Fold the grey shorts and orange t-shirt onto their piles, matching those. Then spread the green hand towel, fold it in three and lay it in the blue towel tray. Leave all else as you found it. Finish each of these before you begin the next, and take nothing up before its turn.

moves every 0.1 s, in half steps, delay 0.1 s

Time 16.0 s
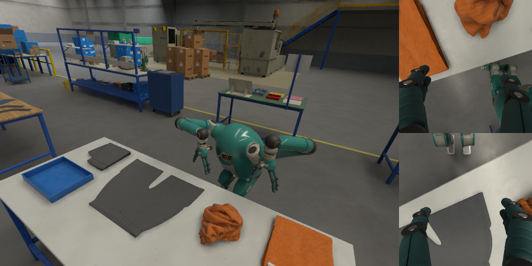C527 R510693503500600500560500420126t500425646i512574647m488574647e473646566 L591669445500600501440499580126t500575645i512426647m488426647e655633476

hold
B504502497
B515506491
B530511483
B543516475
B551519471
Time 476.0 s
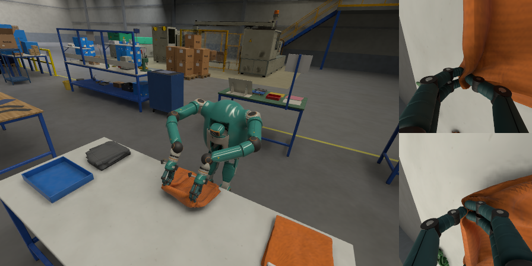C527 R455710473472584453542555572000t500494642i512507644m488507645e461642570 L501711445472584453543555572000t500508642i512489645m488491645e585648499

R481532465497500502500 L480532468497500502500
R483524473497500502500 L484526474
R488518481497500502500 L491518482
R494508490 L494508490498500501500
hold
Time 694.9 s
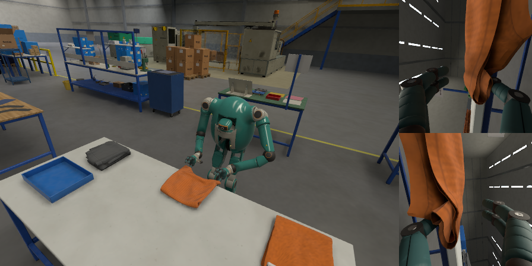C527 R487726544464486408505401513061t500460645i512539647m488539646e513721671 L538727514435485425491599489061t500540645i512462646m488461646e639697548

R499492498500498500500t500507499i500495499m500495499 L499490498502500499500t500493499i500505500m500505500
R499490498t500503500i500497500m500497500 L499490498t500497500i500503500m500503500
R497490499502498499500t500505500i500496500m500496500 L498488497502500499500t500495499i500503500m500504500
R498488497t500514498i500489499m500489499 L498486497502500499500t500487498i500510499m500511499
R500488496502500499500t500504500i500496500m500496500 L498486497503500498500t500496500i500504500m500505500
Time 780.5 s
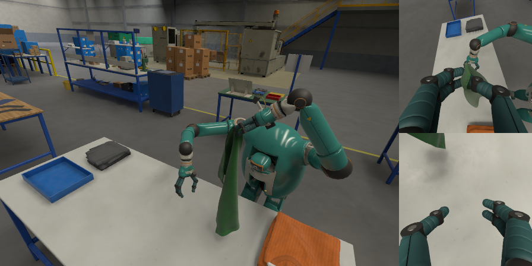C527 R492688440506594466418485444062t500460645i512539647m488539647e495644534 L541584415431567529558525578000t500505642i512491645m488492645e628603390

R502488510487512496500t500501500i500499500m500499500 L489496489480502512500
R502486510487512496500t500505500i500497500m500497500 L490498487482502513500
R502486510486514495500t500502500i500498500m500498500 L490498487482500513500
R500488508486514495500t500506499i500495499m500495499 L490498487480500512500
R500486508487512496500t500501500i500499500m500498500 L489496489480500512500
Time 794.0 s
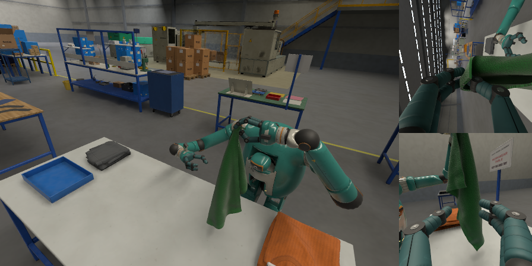C527 R509653452567489426426501433050t500466645i512533647m488533647e509685554 L542582418422514561511599491000t500504641i512491645m488493645e638629379

R510496501496490496500 L509502514500518500500
R510498501497490497500 L510502515500518500500
R510496501497490497500e497498489 L510500515500518500500e486500503
R510496501496488496500e496498487 L510500515500518500500
R511496500496488496500 L510500515500518500500
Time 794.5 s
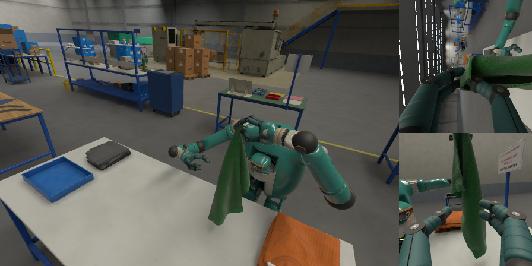C527 R512652453573484433433501426050t500466645i512533647m488533647e508685550 L545582422433514573509599490000t500504641i512491645m488493645e634630380

R511498500496490496500 L510502513500518500500
R508498500497492497500 L510500513500518500500
R508498500497492497500e507510479 L507500513500516500500
R508498500497492497500 L506500511500512500500
R506498500e507512482 L504502507500508500500
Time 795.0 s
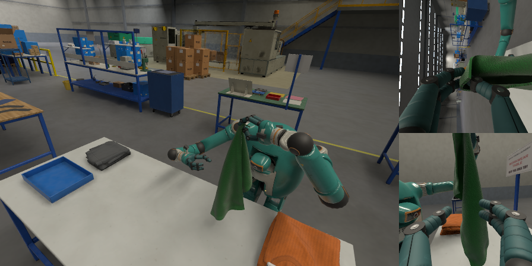C527 R514651453578479441440500420050t500466645i512533647m488533647e509687545 L548582426446514583508599488000t500504641i512491645m488493645e629630382

R503500500500498500500
hold
L501498501
hold
R500500500
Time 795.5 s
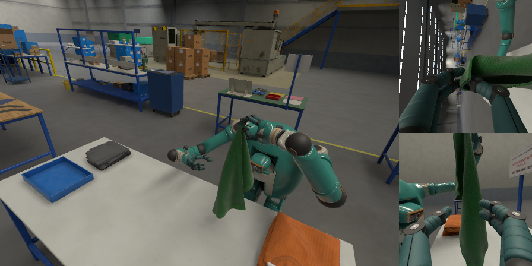C527 R515651453579479442441500419050t500466645i512533647m488533647e510688544 L549582427448514584507599488000t500504641i512491645m488493645e629631382

hold
hold
hold
hold
hold
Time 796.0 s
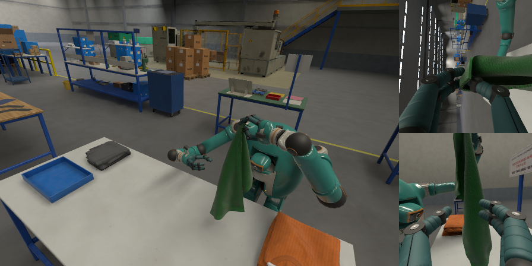C527 R515651453579479442441500419050t500466645i512533647m488533647e510688544 L548582427448514584508599488000t500504641i512491645m488493645e629631382

hold
hold
hold
hold
hold
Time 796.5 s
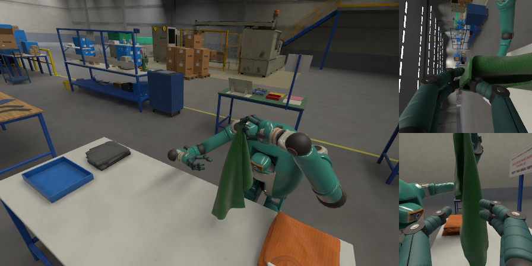C527 R515651453579479442441500419050t500466645i512533647m488533647e510688544 L548582427448514584508599488000t500504641i512491645m488493645e629631382

hold
hold
hold
hold
hold
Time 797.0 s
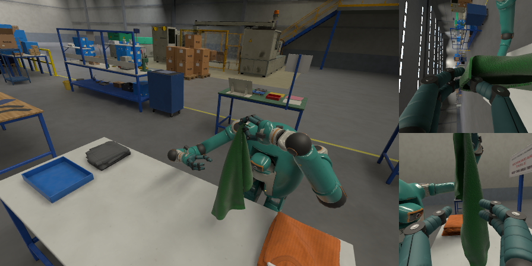C527 R515651453579479442441500419050t500466645i512533647m488533647e510688544 L548582427448514584508599488000t500504641i512491645m488493645e629631382

hold
hold
hold
hold
hold
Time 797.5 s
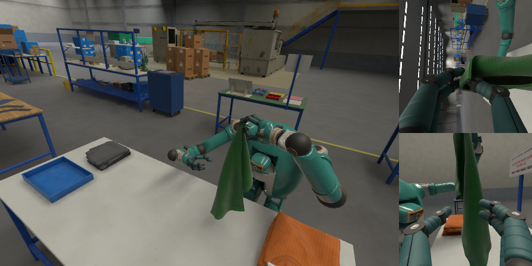C527 R515651453579479442441500419050t500466645i512533647m488533647e510688544 L548582427448514584508599488000t500504641i512491645m488493645e629631382

hold
hold
hold
hold
hold
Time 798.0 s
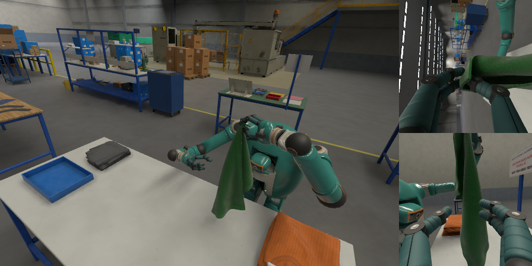C527 R515651453579479442441500419050t500466645i512533647m488533647e510688544 L548582427448514584508599488000t500504641i512491645m488493645e629631382

hold
hold
hold
hold
hold
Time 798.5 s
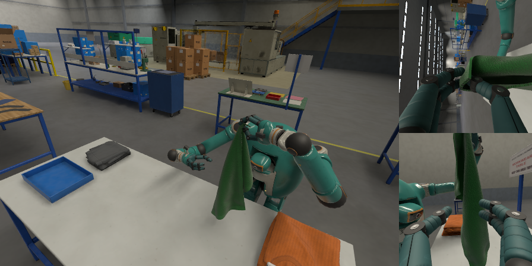C527 R515651453579479442441500419050t500466645i512533647m488533647e510688544 L548582427448514584508599488000t500504641i512491645m488493645e629631382

hold
hold
hold
hold
hold
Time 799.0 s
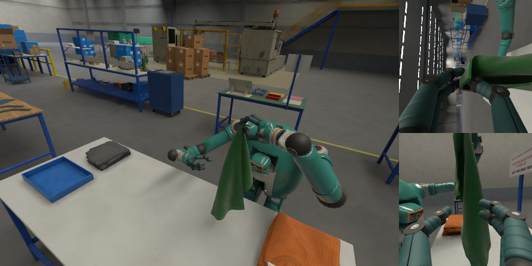C527 R515651453579479442441500419050t500466645i512533647m488533647e510688544 L548582427448514584508599488000t500504641i512491645m488493645e629631382

hold
hold
hold
hold
hold
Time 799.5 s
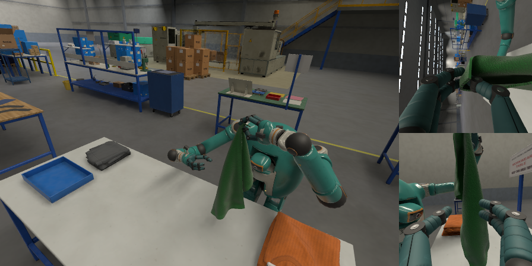C527 R515651453579479442441500419050t500466645i512533647m488533647e510688544 L548582427448514584508599488000t500504641i512491645m488493645e629631382

hold
hold
hold
hold
hold
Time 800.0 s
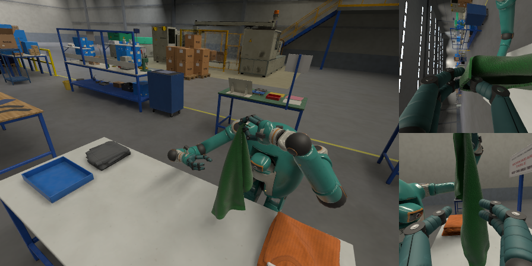C527 R515651453579479442441500419050t500466645i512533647m488533647e510688544 L548582427448514584508599488000t500504641i512491645m488493645e629631382

hold
hold
hold
R504498501t500501500
R510494501t500500501
R517492503499502499500t500505499i500496499m500496499
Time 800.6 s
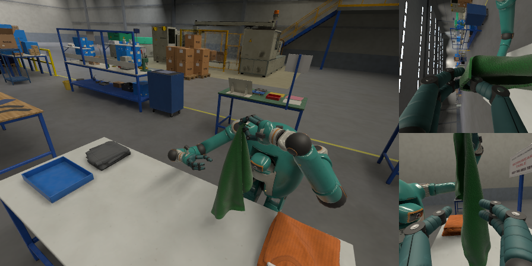C527 R516651453579479442441500419050t500466645i512533647m488533647e510688544 L548582427448514584508599488000t500504641i512491645m488493645e629631382

R521490504t500503500i500497500m500497500
R524488501499502499500t500509498i500493499m500493499
R525486500497504497500t500502500i500498500m500498500
R528488500497504497500t500505500i500496500m500496500
R528488500t500510498i500492499m500492499
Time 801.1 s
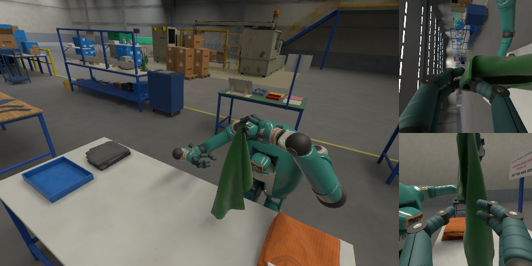C527 R523648453577477440438500421038t500472645i512528646m488528646e512691547 L548582427448514584508599488000t500504641i512491645m488493645e629631382

R527488498499502499500t500502500i500498500m500498500
R525488497497504497500t500507498i500494499m500494499
R524490495497504497500t500496502i500502501m500502501
R525490494
R524492493499502499500t500500501i500499501m500499501
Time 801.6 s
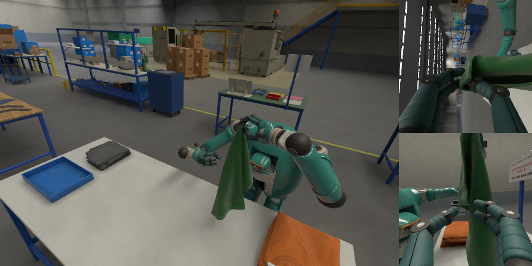C527 R530644452575474439437499423030t500476645i512524646m488524646e514693548 L548582427448514584508599488000t500504641i512491645m488493645e629631382

R523492491497504497500t500499500i500501500m500501500
R524494490t500505499i500496499m500496499
R525494488499502499500t500499500i500499500m500499500
R524492487t500506499i500495499m500495499
R521494487t500511497i500492498m500492498
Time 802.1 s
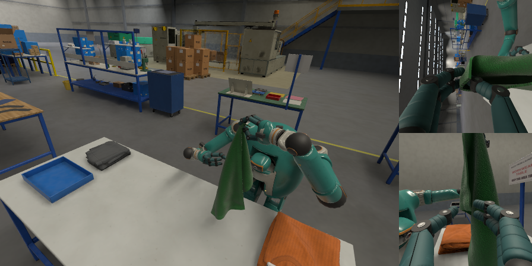C527 R536642449573472437435499424027t500478645i512522646m488522646e516695547 L548582427448514584508599488000t500504641i512491645m488493645e629631382

R522494486t500499501i500500501m500500501
R522494483i500503501m500503501
R522494483
R520496483
R520498483
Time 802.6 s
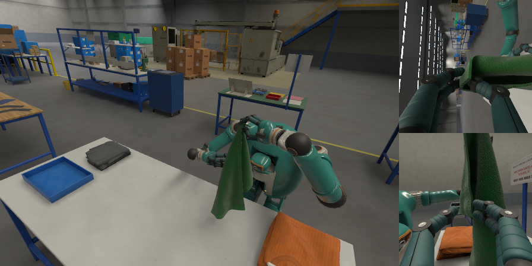C527 R542641445573472437435499424027t500478646i512522646m488522646e516696543 L548582427448514584508599488000t500504641i512491645m488493645e629631382

R517496483
R513498487
R508500491
R504500496
hold
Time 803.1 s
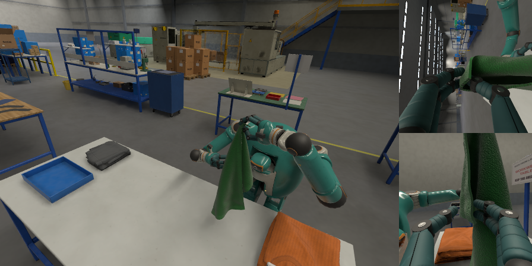C527 R545641442573472437435499424028t500477646i512522646m488522646e516696541 L548582427448514584508599488000t500504641i512491645m488493645e629631382

hold
hold
hold
hold
hold
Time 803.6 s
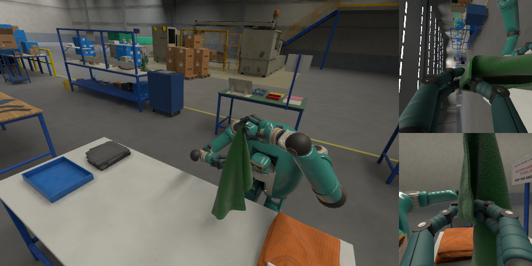C527 R545640442573472437435499424028t500477646i512522646m488522646e516696541 L548582427448514584508599488000t500504641i512491645m488493645e629631382

hold
hold
hold
hold
hold
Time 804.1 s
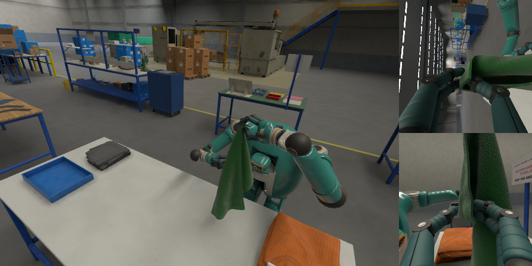C527 R545640442573472437435499424028t500477646i512522646m488522646e516696541 L548582427448514584508599488000t500504641i512491645m488493645e629631382

hold
Rt500501500i500499500m500499500
R503500497501502499500t500504499i500498500m500498500
R504498496t500512496i500492498m500492498
Rt500505500i500495500m500495500
hold
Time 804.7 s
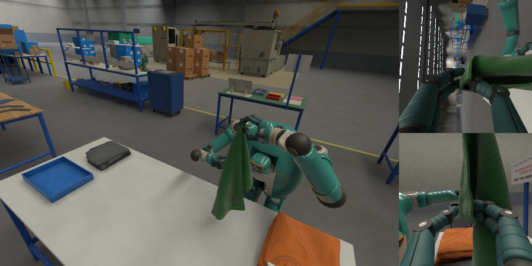C527 R545640441572472437434500425017t500484644i512518646m488518646e516696541 L548582427448514584508599488000t500504641i512491645m488493645e629631382

Rt500504499i500496499m500496499
Rt500516493i500487495m500487495
Rt500503499i500498499m500498499
Rt500505498i500495499m500495499
Rt500495503i500504502m500504502
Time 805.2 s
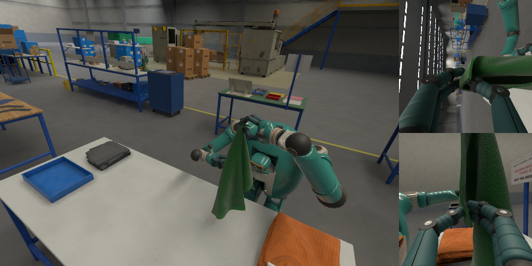C527 R546640441572472437434500425002t500492642i512511644m488511644e516696541 L548582427448514584508599488000t500504641i512491645m488493645e629631382

Rt500505498i500496499m500496499
Rt500513494i500490496m500490496
Rt500519490i500485494m500485494
Rt500520488i500483492m500483492
Rt500520488i500483492m500483492
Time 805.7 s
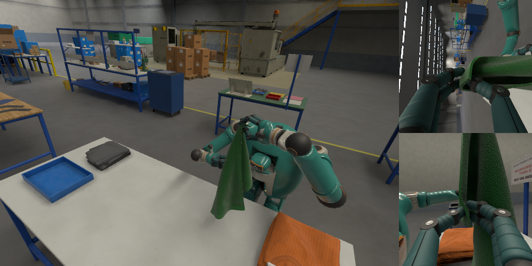C527 R546640441572472437434500425000t500495641i512508644m488508644e516696541 L548582427448514584508599488000t500504641i512491645m488493645e629631382

Rt500520488i500483492m500482492
hold
Rt500520487
Rt500521487i500483492
hold
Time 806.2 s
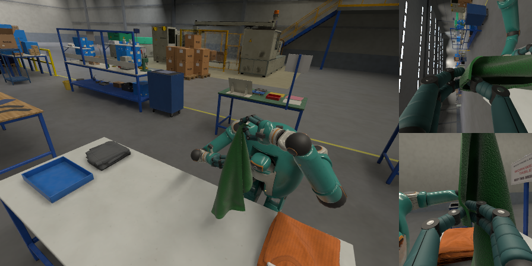C527 R546640441572472437434500425000t500495642i512507644m488508644e516696541 L548582427448514584508599488000t500504641i512491645m488493645e629631382

hold
Rm500482491
Ri500482491
hold
hold
R499500501503500503500 L501500499501498496500
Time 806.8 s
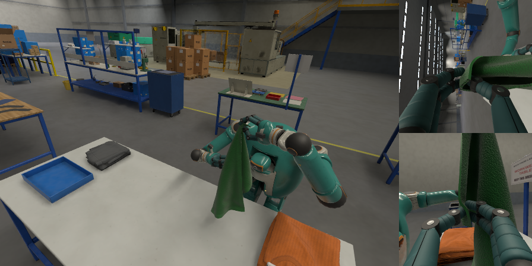C527 R546640441572472437434500425000t500495642i512507644m488508644e516696541 L548582427448514584508599488000t500504641i512491645m488493645e629631382

R496498504506500506500 L503500497504496493500
R493496504507500507500 L506502494504494490500
R489496506509500508500e475468514 L506504491506494489500
R487494507511500511500 L507504490507492484500
R486492509513502513500 L507504490508490483500
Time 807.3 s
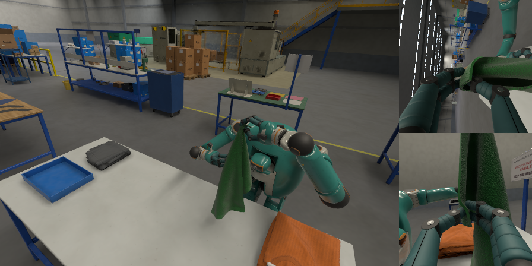C527 R544640442573481435434501425000t500495642i512507644m488508644e510688544 L549583425445515582516598493000t500504641i512491645m488493645e632630381

R486490509513502513500 L507504490510490481500
R486490509513500513500 L507504490508492480500
R486488509511500514500 L507504490507492482500
R486488509510500513500 L507504490508490483500
R486488509511500511500 L508504491508490483500
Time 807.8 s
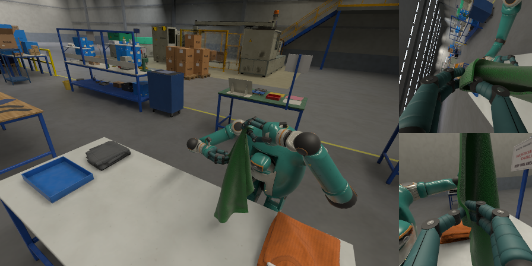C527 R540637445574498433433501426000t500495642i512507644m488508644e504677547 L551584422441519578534594502000t500504641i512491644m488493645e637628380

R486486509513500513500 L510504490508490483500e524486495
R486484509511500514500 L507504490508490483500e524484495
R483484509511502514500 L507504490507490482500
R483484509513502513500 L507506490508490480500
R482478510513500513500 L508502491508490483500
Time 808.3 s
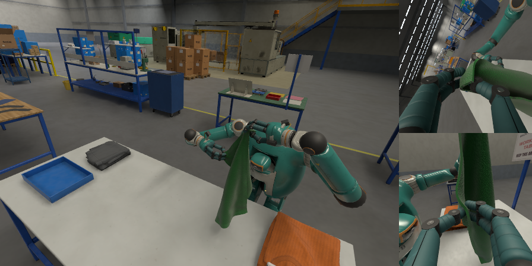C527 R535634447573514433432501426000t500495642i512507644m488508644e498665548 L553586419437524574549586513000t500504641i512492644m488493645e643625379

R482476510513500513500 L507504490508492483500
R483476509513500513500 L507504490508492483500
R483476509511500514500 L507504490507490482500
R485476507510502513500 L507504490507490482500
R485474507511502511500 L508504491510490481500
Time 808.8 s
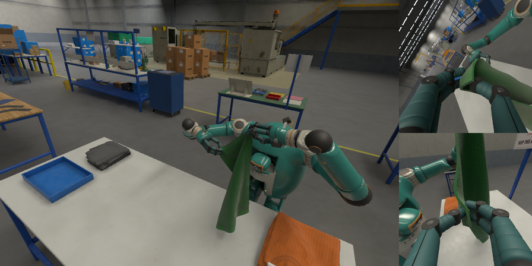C527 R530628450570530436432502427000t500495642i512507644m488507644e495653547 L555587417435530570561576524000t500504641i512492644m488493645e647622379

R486474506513500513500 L507504490510490481500
R487472504511500514500 L507502490508490483500
R487472504511502514500 L507504490507490482500
R489472503513502513500 L507504490507492482500
R487470502513500513500 L507504490508492483500
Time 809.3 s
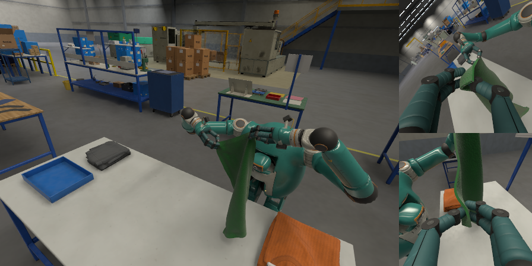C527 R526621451565546439431501428000t500495642i512506644m488507644e494640544 L557589414434536566570562536000t500504641i512492644m488493645e650619379

R487468502513500513500 L507504490508490483500
R489468500511500514500 L507504490507490482500
R489468500511500514500 L507504490507490482500
R490468499513502513500 L507504490510490481500
R493468496513502513500 L507504490510490481500e513484504
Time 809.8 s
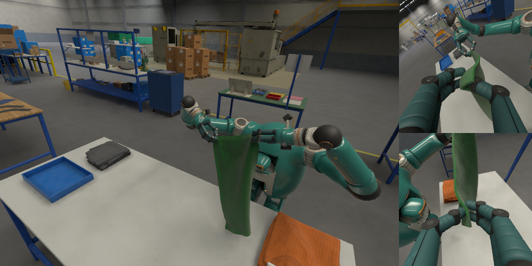C527 R523613452558560445431502428000t500495642i512506644m488507644e495628537 L559590411435542563575547547000t500504641i512492644m488493645e652616379

R496470496511500514500 L507504490508490483500
R496472496511500514500 L507504490508490483500
R497474494513500513500 L507506490508490480500
R498472493513502513500 L507504490507490482500
R498472493510502513500 L506504491508492483500
